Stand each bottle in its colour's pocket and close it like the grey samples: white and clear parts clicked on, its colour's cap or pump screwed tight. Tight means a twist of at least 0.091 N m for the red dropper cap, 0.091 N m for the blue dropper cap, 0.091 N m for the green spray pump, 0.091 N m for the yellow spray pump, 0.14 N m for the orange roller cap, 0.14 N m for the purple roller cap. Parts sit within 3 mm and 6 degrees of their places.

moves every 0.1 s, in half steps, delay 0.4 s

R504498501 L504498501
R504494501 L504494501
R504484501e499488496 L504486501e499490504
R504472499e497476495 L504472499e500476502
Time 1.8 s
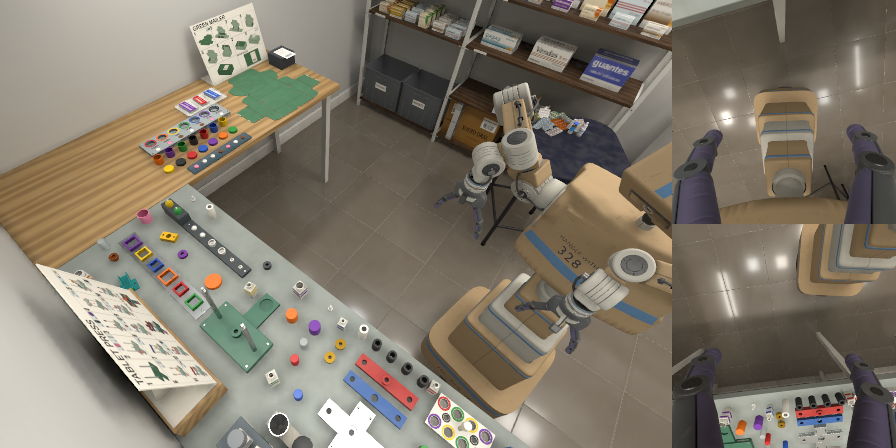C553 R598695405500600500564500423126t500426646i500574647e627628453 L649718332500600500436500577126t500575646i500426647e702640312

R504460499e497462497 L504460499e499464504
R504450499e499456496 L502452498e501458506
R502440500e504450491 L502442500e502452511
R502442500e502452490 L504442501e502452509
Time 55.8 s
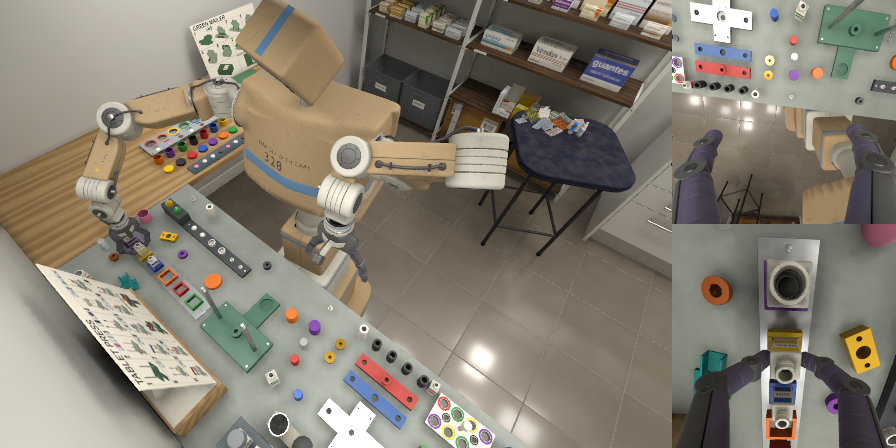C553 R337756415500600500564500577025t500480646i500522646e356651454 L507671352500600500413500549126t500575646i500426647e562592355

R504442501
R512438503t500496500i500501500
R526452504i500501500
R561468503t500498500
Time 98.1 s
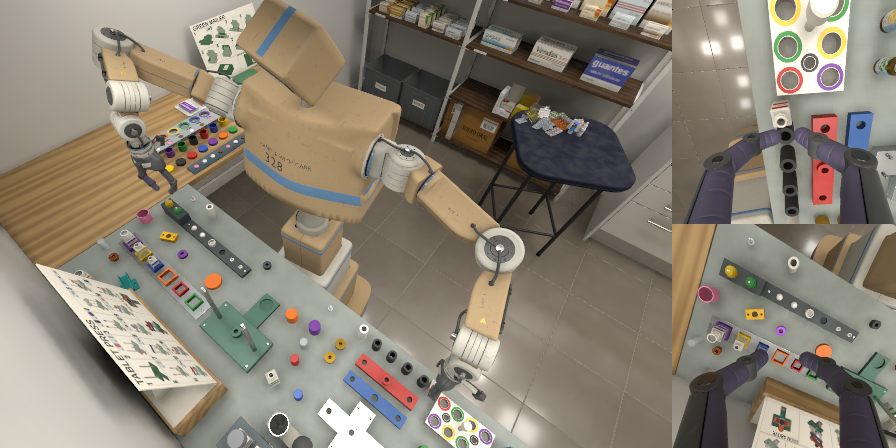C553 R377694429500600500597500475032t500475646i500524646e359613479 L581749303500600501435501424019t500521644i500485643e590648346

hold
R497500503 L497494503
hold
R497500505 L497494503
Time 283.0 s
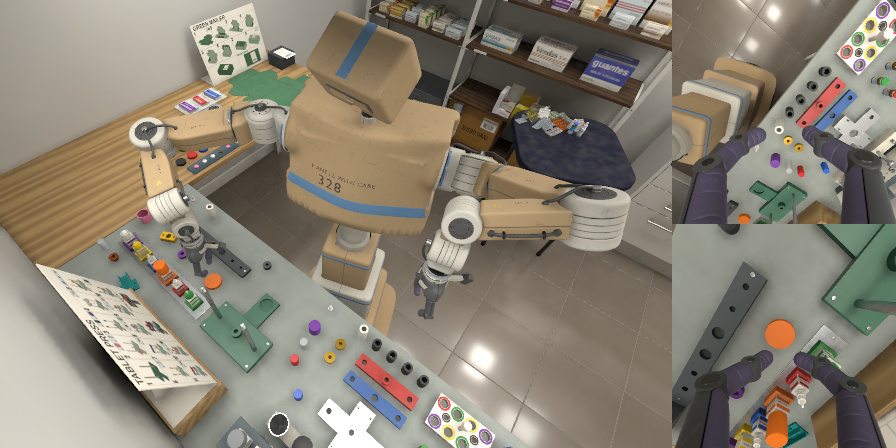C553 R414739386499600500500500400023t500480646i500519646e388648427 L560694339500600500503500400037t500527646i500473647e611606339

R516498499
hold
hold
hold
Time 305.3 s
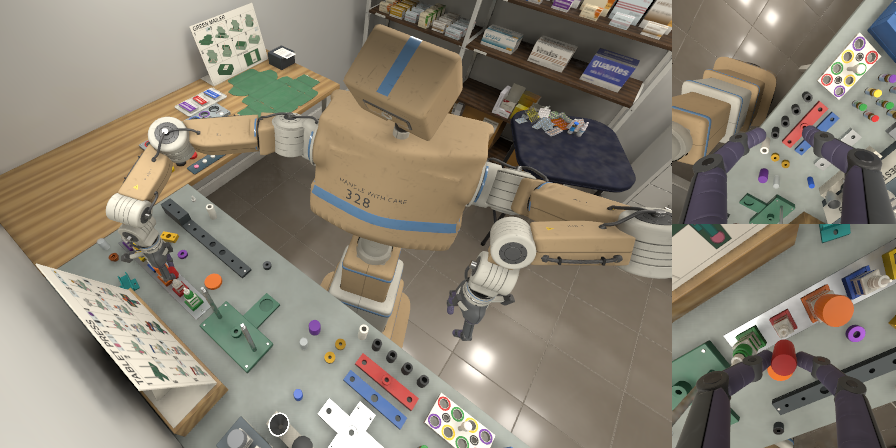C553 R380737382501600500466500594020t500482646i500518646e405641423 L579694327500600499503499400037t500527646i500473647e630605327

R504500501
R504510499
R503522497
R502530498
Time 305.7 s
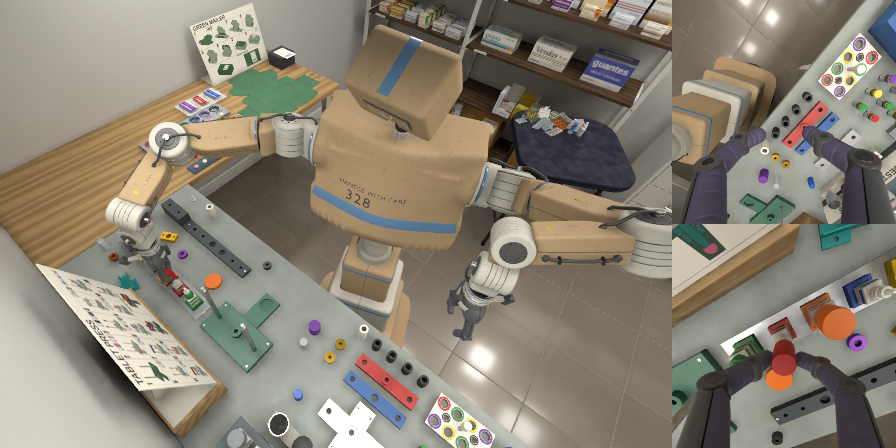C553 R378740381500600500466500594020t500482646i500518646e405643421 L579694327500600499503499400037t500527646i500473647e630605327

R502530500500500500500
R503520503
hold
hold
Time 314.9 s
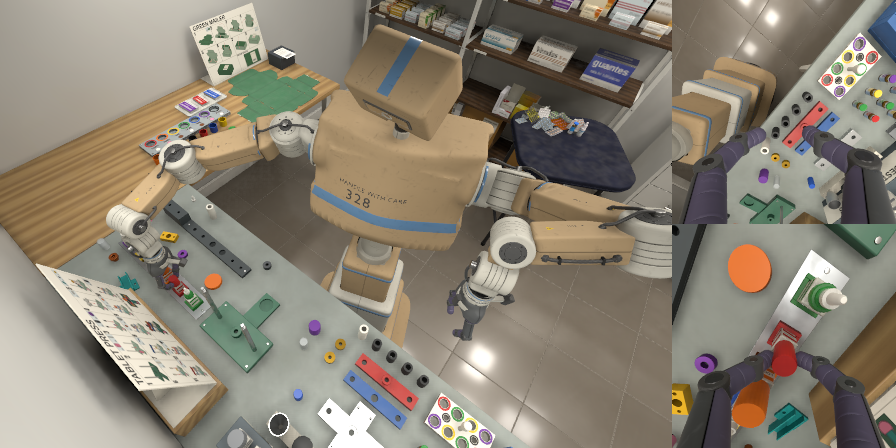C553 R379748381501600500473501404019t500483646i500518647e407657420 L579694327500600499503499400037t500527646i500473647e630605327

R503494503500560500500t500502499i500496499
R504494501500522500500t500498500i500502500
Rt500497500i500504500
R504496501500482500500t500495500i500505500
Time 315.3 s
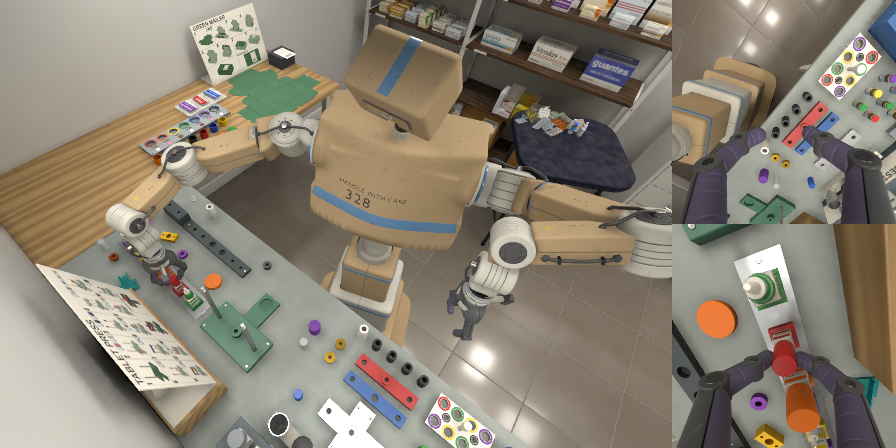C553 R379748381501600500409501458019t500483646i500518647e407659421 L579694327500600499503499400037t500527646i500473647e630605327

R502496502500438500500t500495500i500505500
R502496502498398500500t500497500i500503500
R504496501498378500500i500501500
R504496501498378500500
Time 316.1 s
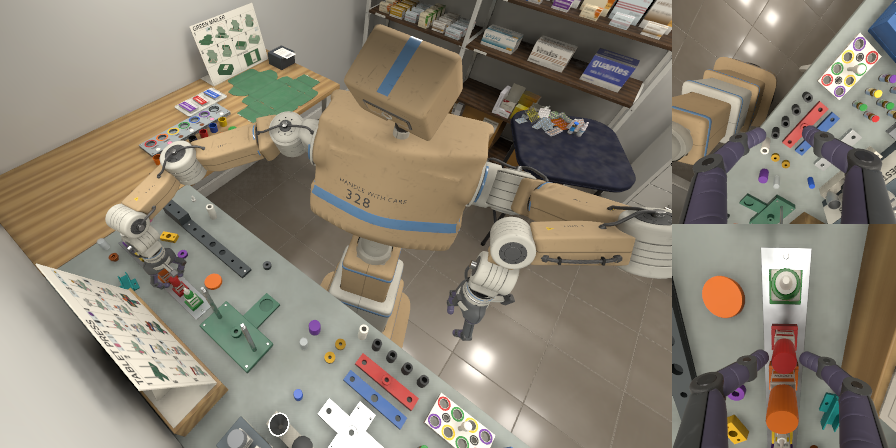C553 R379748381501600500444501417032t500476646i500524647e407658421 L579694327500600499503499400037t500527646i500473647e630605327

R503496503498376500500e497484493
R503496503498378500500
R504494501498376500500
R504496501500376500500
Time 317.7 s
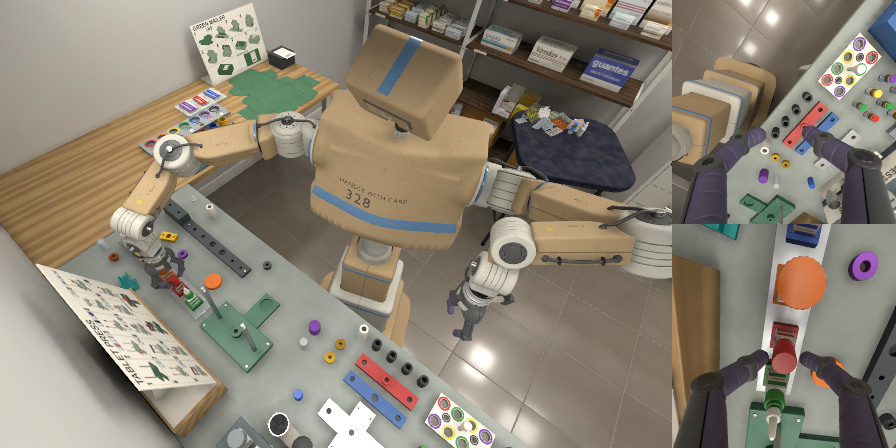C553 R379748381501600500552499585032t500476646i500524647e406650419 L579694327500600499503499400037t500527646i500473647e630605327

R502498502t500505500i500494500
R503496503500506502500t500505500i500494500
R503496503500540502500t500504499i500494498
R503498503500578500500t500510496i500484494
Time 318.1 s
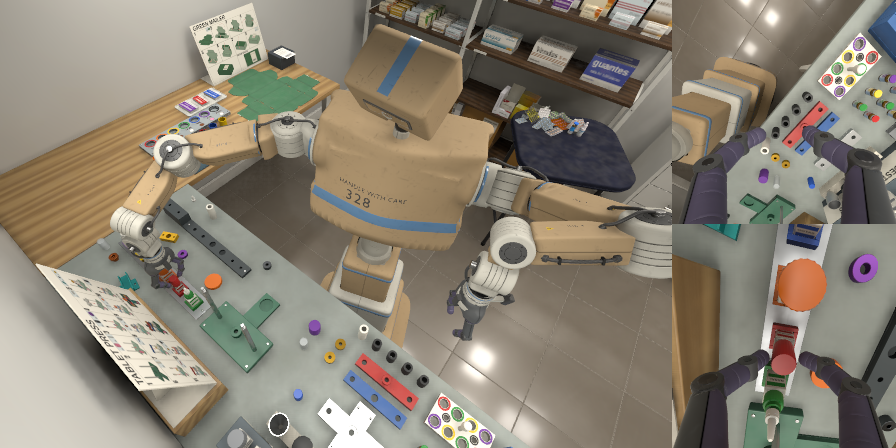C553 R379748381501600501552499586028t500478646i500522647e406650419 L579694327500600499503499400037t500527646i500473647e630605327

R502498500500600500500t500516493i500476489
R502498500500604500500t500518492i500473487e502504492
R504496501500604500500t500518492i500472487
R504496501500604500500i500473487
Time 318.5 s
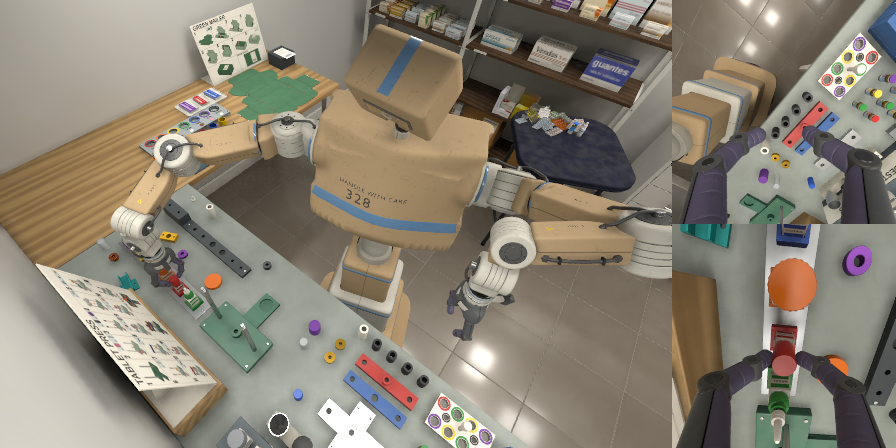C553 R379748381500600500566500575022t500481646i500519647e406650419 L579694327500600499503499400037t500527646i500473647e630605327

R504496501502604502500
R502496500502604500500
R502496502500602500500
R503496503500604500500
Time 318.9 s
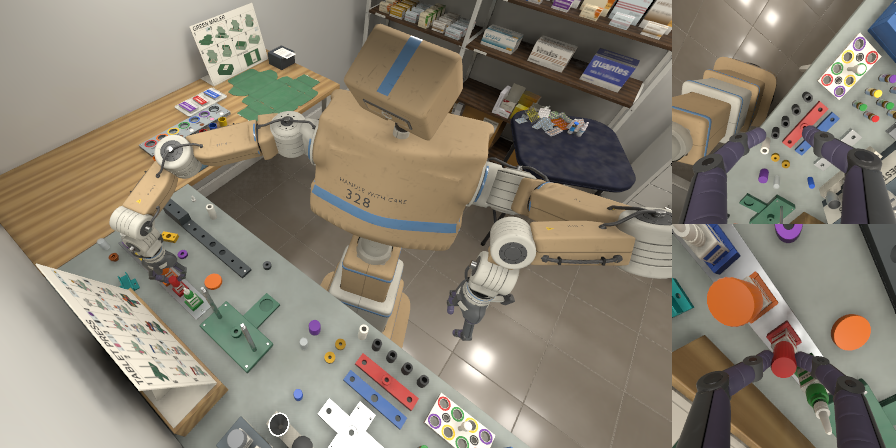C553 R379748381501600500599499513019t500482646i500517646e406652419 L579694327500600499503499400037t500527646i500473647e630605327

R503496503502604502500
R504498501502604500500
R502498502500604500500
R503496503500602500500
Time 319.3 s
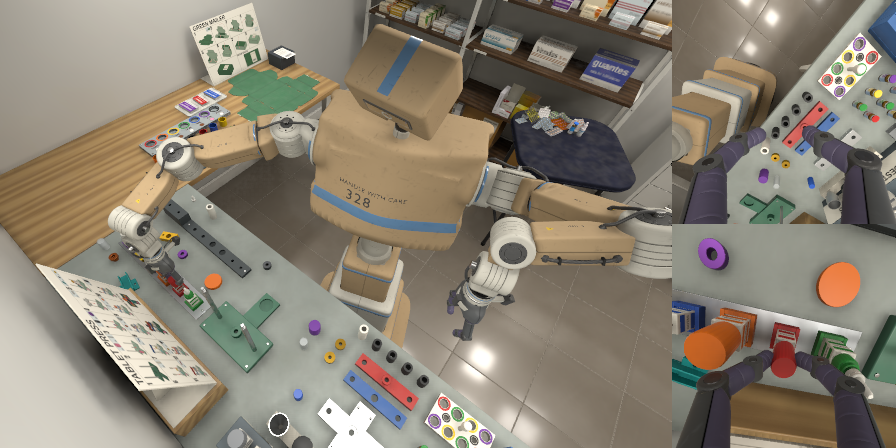C553 R379748381501600500583499444019t500482646i500517646e406654420 L579694327500600500503499400037t500527646i500473647e630605327

R502496502502584502500
R503496503502566500500
R503496503500558500500
R504496501500556500500
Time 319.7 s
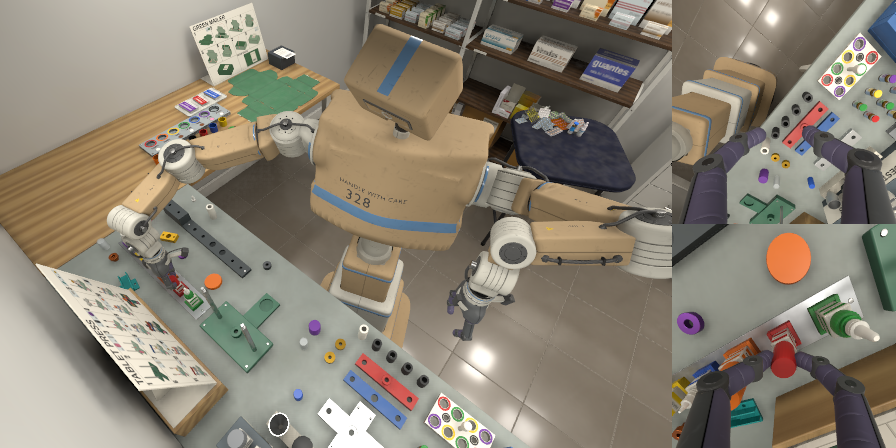C553 R379748381501600500515500401019t500482646i500517646e407656420 L579694327500600499503499400037t500527646i500473647e630605327

R503496503500554502500
R503496503500554502500
R503496503500554500500
R504496501500554500500
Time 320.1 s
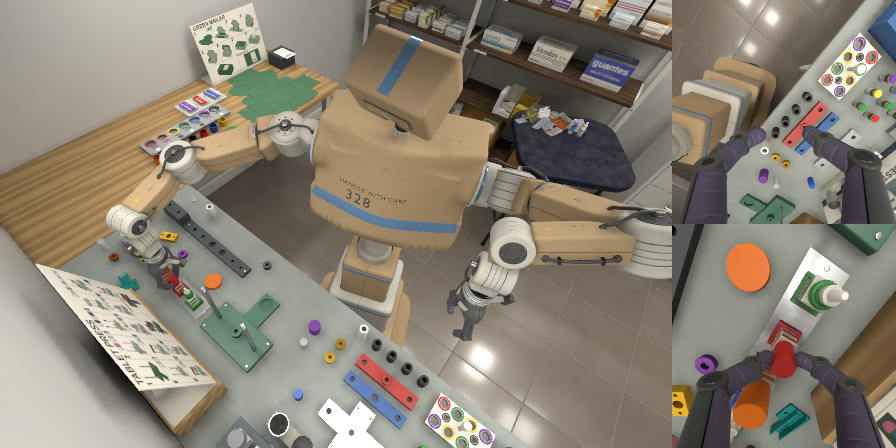C553 R379748381501600500476500403019t500482646i500517646e407657420 L579694327500600499503499400037t500527646i500473647e630605327

R504496501500542500500
R503496503500480500500
hold
hold
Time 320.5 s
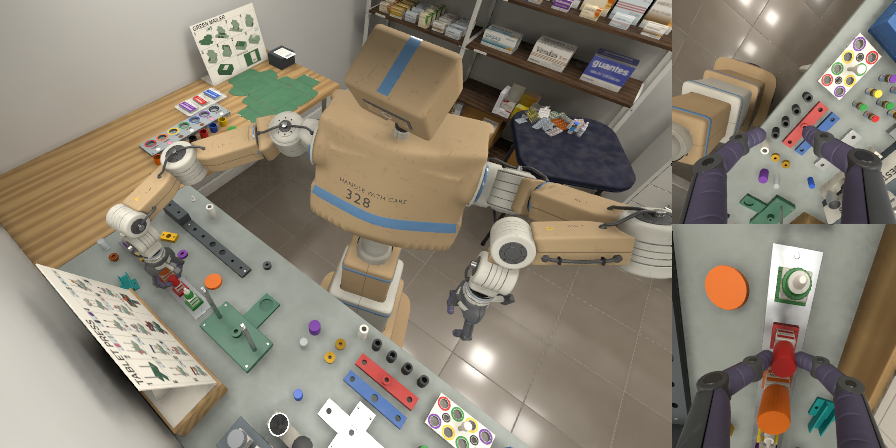C553 R379748381501600500442500419019t500482646i500517646e407658421 L579694327500600499503499400037t500527646i500473647e630605327

hold
hold
Rt500509497i500486495
R504494501t500501500i500499500
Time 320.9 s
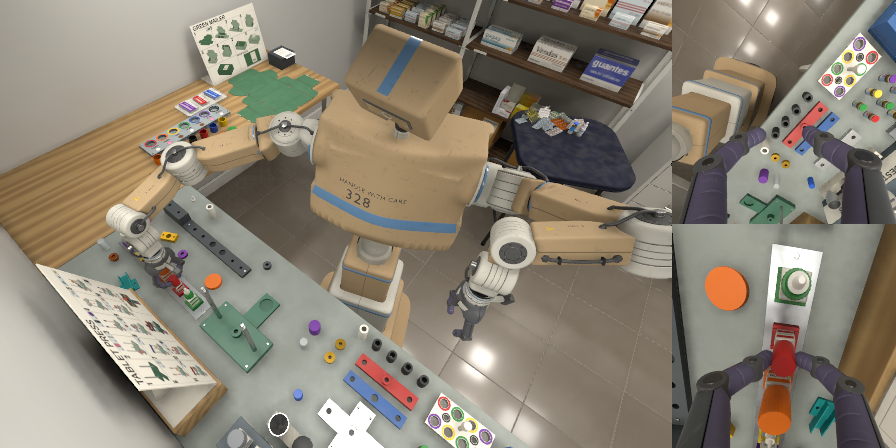C553 R379748381501600500445501417019t500482646i500517646e407659421 L579694327500600499503499400037t500527646i500473647e630605327

Rt500498500i500502500
R503490503t500496500i500504500
R503468503t500495500i500505500
R508442502t500498500i500502500
R527422500t500495500i500506500e491454525
R553418501e489446532
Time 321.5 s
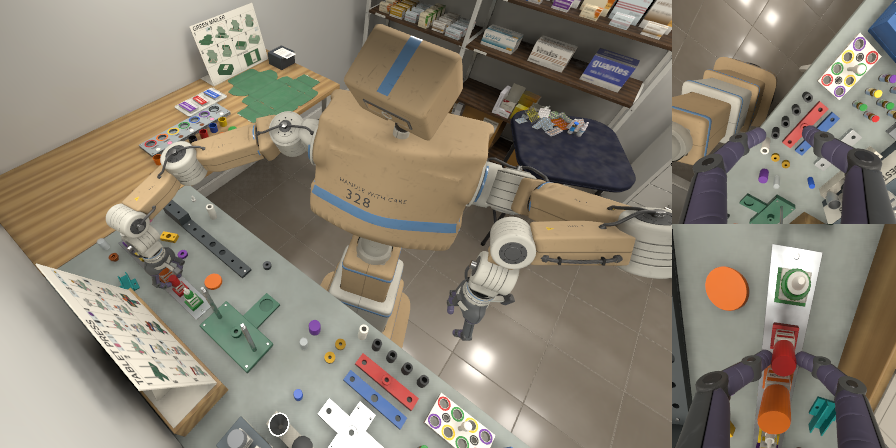C553 R379748381501600500445501417023t500480646i500520647e407658421 L579694327500600499503499400037t500527646i500473647e630605327

R587426503500496500500e490454535
R610438502500492500500e494458527
R625448501500484498500e497458514 Le496498499
R629456499500476498500e499460494 Le498502500
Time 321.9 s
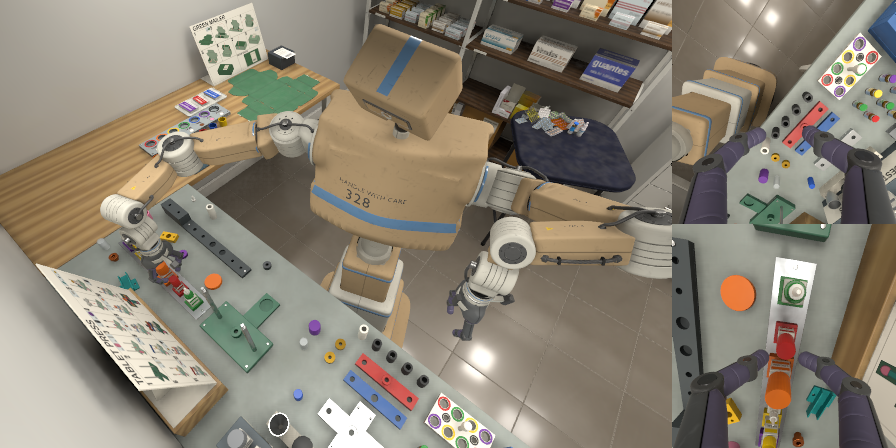C553 R382737381500600500445500417033t500475646i500524647e405653424 L579694327500600500503500400037t500527646i500473647e630605327

R629464491502470498500e500462471
R629470481502466498500e504456446
R628480465500464498500e514448415
R621492453500464498500e525452395
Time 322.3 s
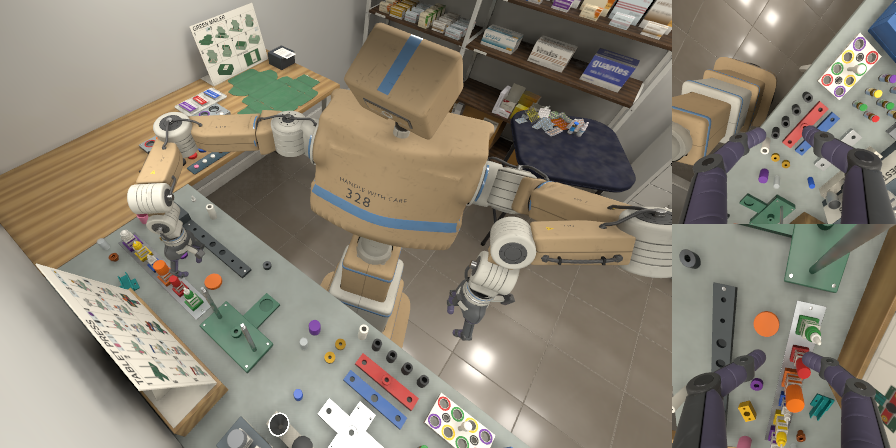C553 R404725380500600499452499412038t500473646i500527647e404644431 L579694327500600500503500400037t500527646i500473647e630605327

R613510441502462498500e537472377
R611526434500460498500e550494372
R607538431500460498500
R603542432498460498500
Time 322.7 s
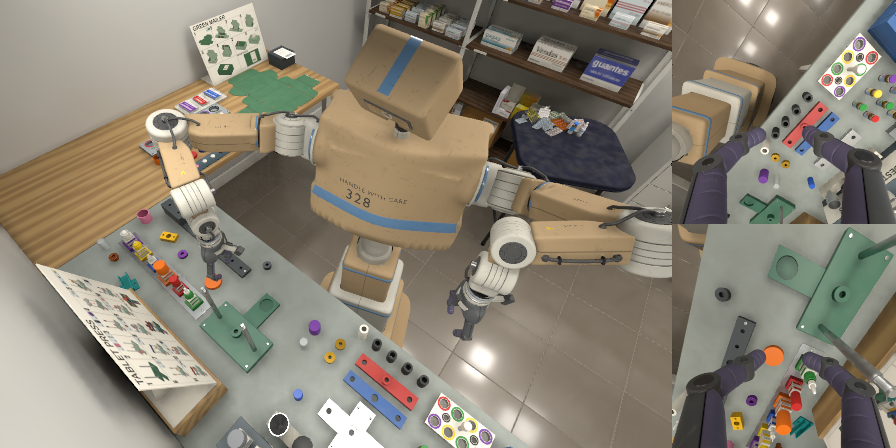C553 R429720375499600499474499404038t500473646i500527647e405635422 L579694327500600499503499400037t500527646i500473647e630605327

R601548430498460498500
R599550430498462498500
R599554430498464500500
R596556433498468500500
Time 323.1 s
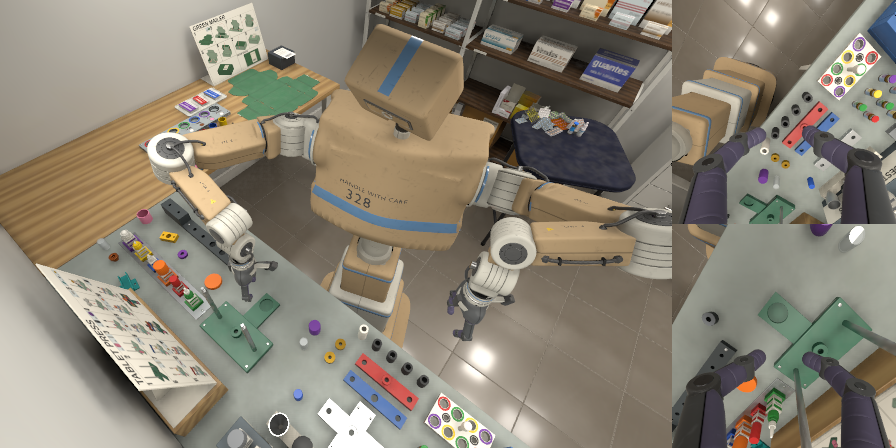C553 R450727361499600501501501400038t500473646i500527647e415632396 L579694327500600499503499400037t500527646i500473647e630605327

R589560438498470500500
R580564442498474498500
R558558457498484500500
R534546475496492499500
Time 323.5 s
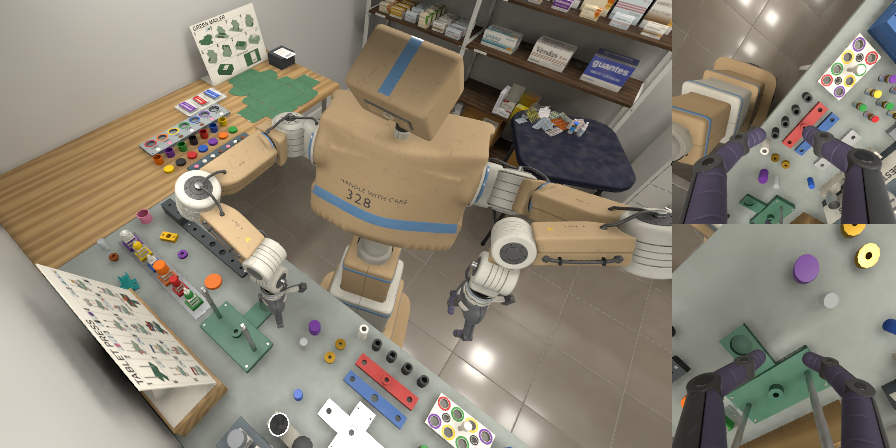C553 R470737347499600501527501404038t500473646i500527647e431640376 L579694327500600499503499400037t500527646i500473647e630605327

R514526491
R502508498
hold
hold
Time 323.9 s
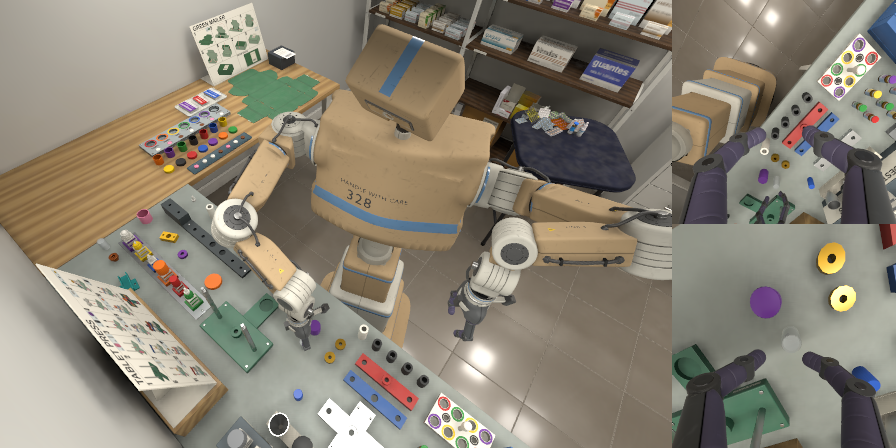C553 R485750336500600501541501409038t500473646i500527647e450650366 L580694327500600499503499400037t500527646i500473647e630605327

R497498503500500500500
hold
R498506502
R500520500
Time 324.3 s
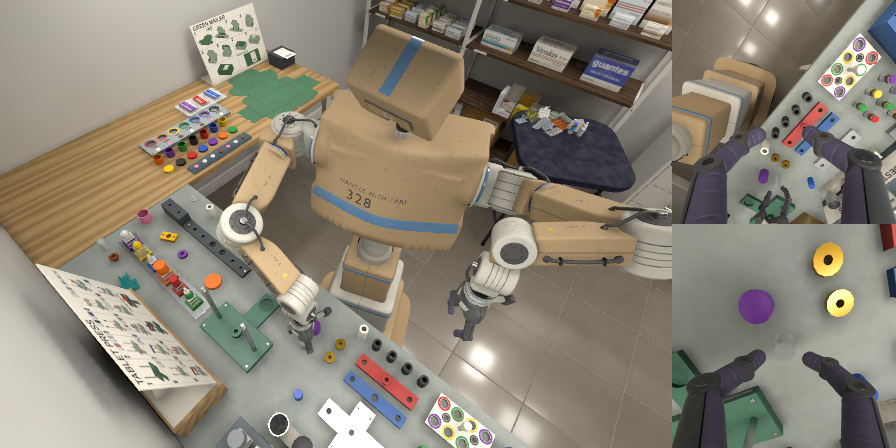C553 R486753335500600500542500409038t500473646i500527647e453652365 L579694327500600500503500400037t500527646i500473647e630605327

R500532500
R500534502
R498526502t500505500i500495500
R499512504
Rt500505500i500495500
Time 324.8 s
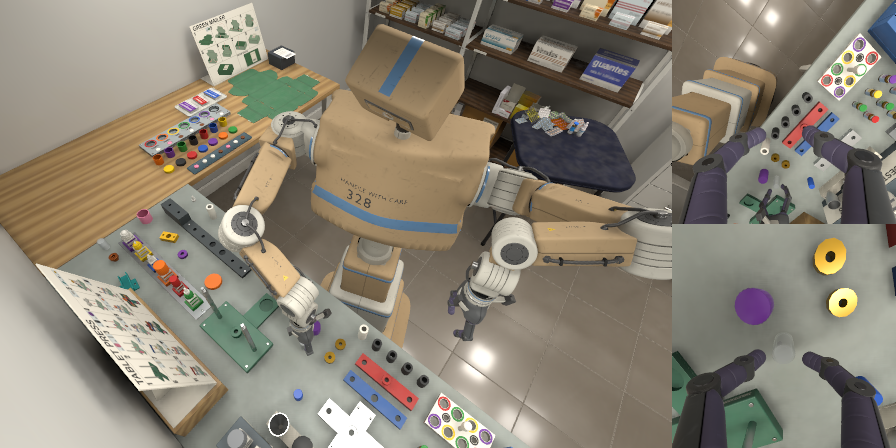C553 R486756334500600500542500409038t500473646i500527647e453654365 L579694327500600500503500400037t500527646i500473647e630605327

Rt500505500i500495500
Rt500505500i500495500
Rt500505500i500495500
Rt500501499i500498499
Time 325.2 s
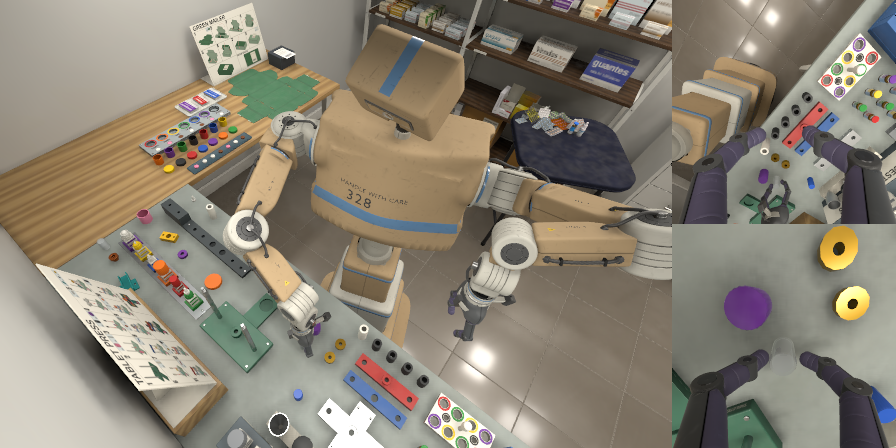C553 R486760334500600500542500409029t500477646i500523647e455658365 L579694327500600500503500400037t500527646i500473647e630605327

Rt500505498i500492497
R497482503t500508497i500487495
R492454507t500510497i500485495e486464497
R476426517
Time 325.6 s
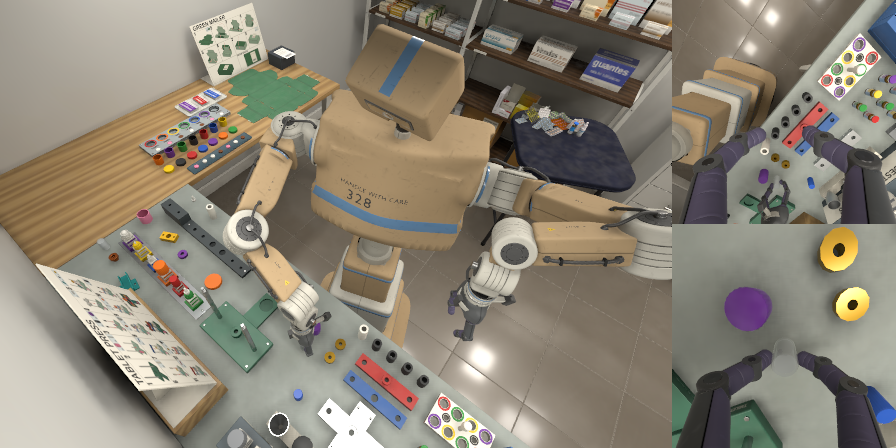C553 R486760334500600500542500409024t500481646i500521647e455658365 L579694327500600500503500400037t500527646i500473647e630605327

R450412534
R426410549
R411418560
R402426567e404444567
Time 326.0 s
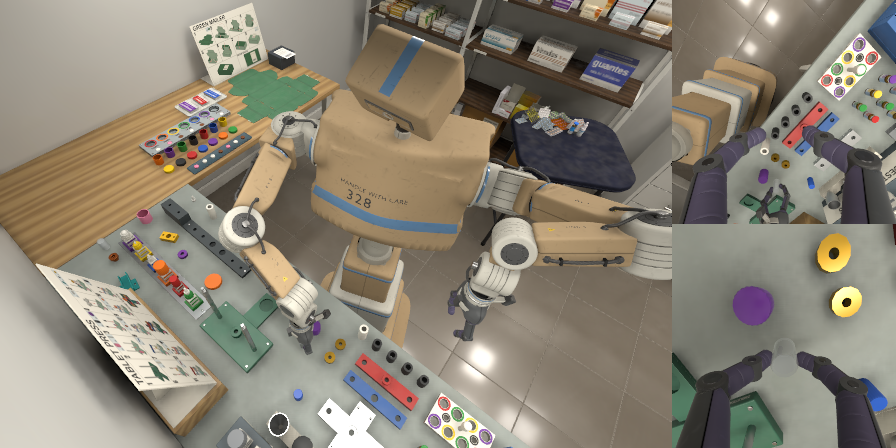C553 R485755335500600500542500409021t500481646i500519646e453655365 L579694327500600500503500400037t500527646i500473647e630605327

R399436570e412450577
R394442571e413458590
R392450573e419466601
R388458572e427476609
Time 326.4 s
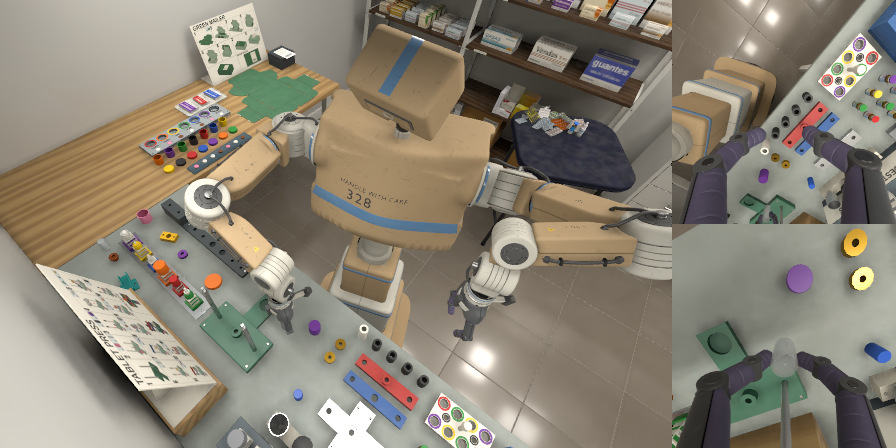C553 R470738345500600499542499409021t500481646i500519646e436642372 L579694327500600500503500400037t500527646i500473647e630605327

R388470574e438486613
R386480571
R384490565
R381498550
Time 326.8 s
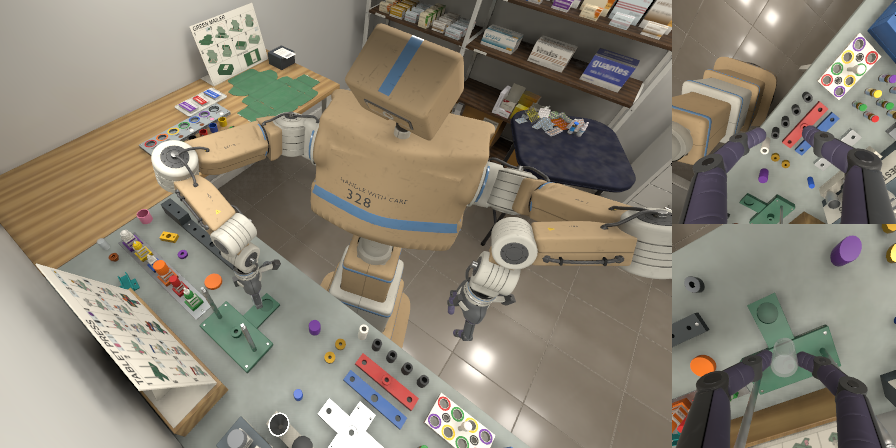C553 R449727359500600499542499409021t500481646i500519646e418633391 L579694327500600500503500400037t500527646i500473647e630605327

R375502530
R374506503
R378512478e504502474
R403520467e509498451
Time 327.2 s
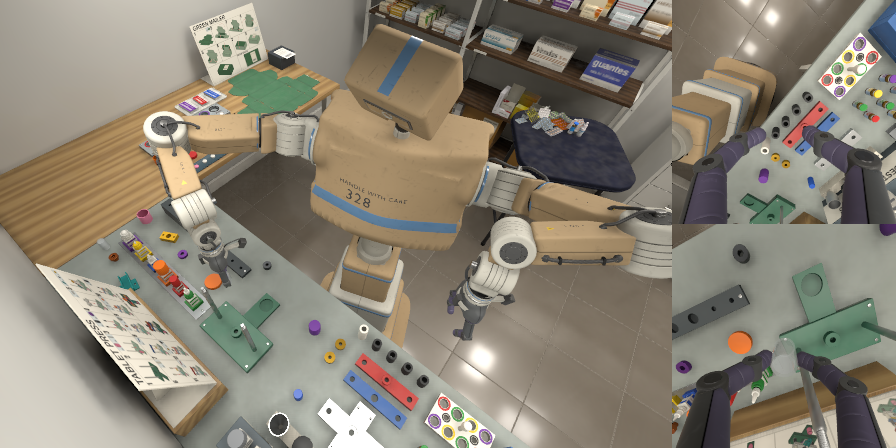C553 R425724372501600499542499409021t500481646i500519646e407632416 L579694327500600500503500400037t500527646i500473647e630605327

R435528471
R465526484
R487512493
hold
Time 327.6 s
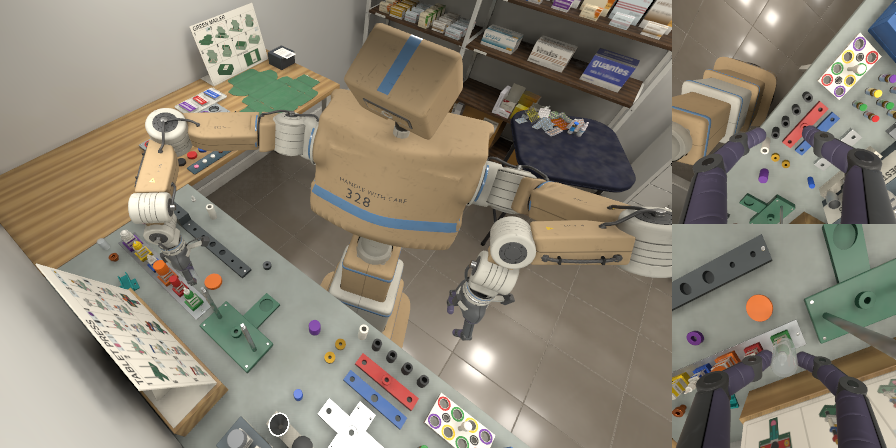C553 R400726372502600500542499409021t500481646i500519646e405635422 L579694327500600499503499400037t500527646i500473647e630605327

hold
R504496499
hold
hold
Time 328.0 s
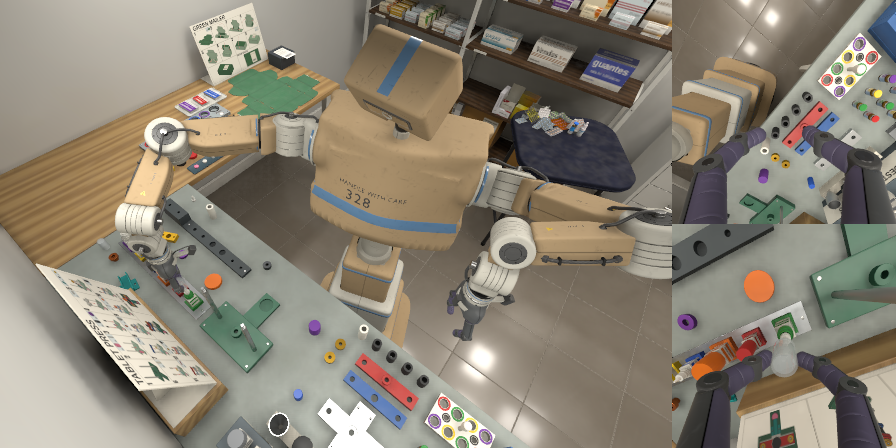C553 R392731370501600500542500409021t500481646i500519646e406636416 L579694327500600499503499400037t500527646i500473647e630605327

R504496499
hold
hold
hold
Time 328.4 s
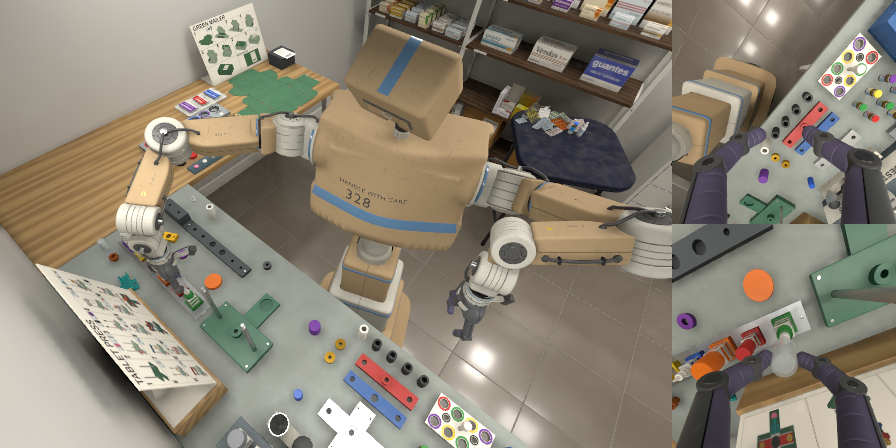C553 R392730369500600500542500409021t500481646i500519646e406636416 L579694327500600499503499400037t500527646i500473647e630605327

R505508503
R507522506
R505534505e497526493
R503538503e502532490
R503536503e503526488
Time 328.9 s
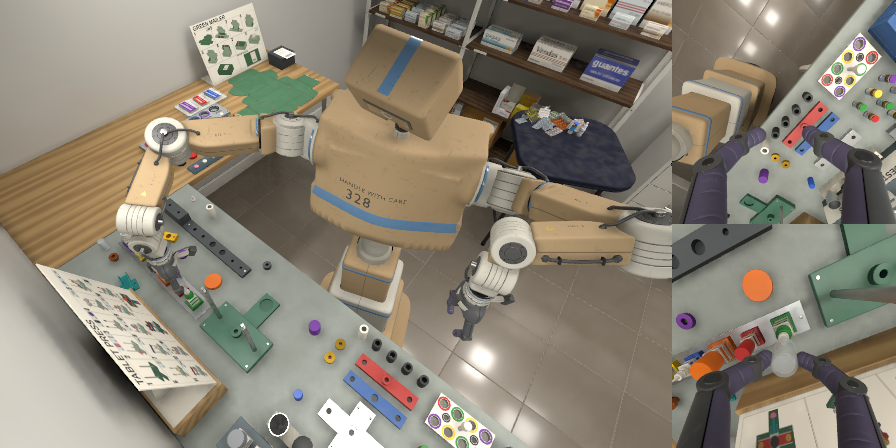C553 R393731369500600500542500409021t500481646i500519646e406636416 L579694327500600499503499400037t500527646i500473647e630605327

R504528501
R502514500
hold
hold
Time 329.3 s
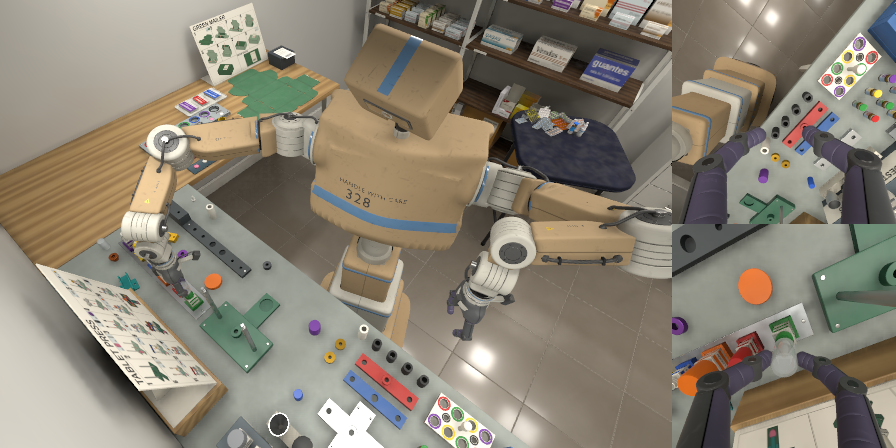C553 R393738369500600500542500409021t500481646i500519646e406640415 L579694327500600499503499400037t500527646i500473647e630605327

hold
Rt500512495i500483494
R503500503t500519492i500474489
Rt500521490i500471486
